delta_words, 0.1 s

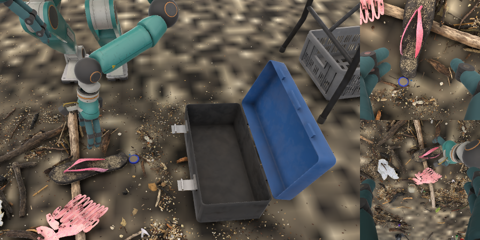R -391 386 603, 0 100 0, 100 0 9, 126, tips 0 -75 146, 12 74 147, -12 74 147. L -295 733 593, -21 97 -13, -52 1 86, 88, tips 0 53 146, 12 -51 147, -12 -51 147. Camera 908, 0 75 66, 100 0 0

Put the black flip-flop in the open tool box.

R right 0 L left 37 down 18 near 26 tipnear 1 cw 5 tipleft 1 open 1t500500500i500500500m500500500
